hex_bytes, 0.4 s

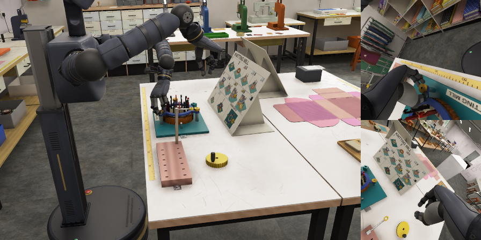R 83 310 1088, 0 100 0, 86 0 52, 4, tips 15 33 125, 16 61 125, 6 43 74, -10 40 66, -21 39 59. L -106 552 1320, 16 98 -8, 46 0 89, 23, tips 15 -29 124, 24 -67 125, 6 -66 125, -10 -42 56, -22 -42 51. Base. Camera 629, -1 41 91, 100 3 0

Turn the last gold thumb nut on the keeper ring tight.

800800800800800800F4780080080080080080080080080080080080080080080080F7FC8096F980623CB337FE8148008008008008007E880080881385180580F83B800800800
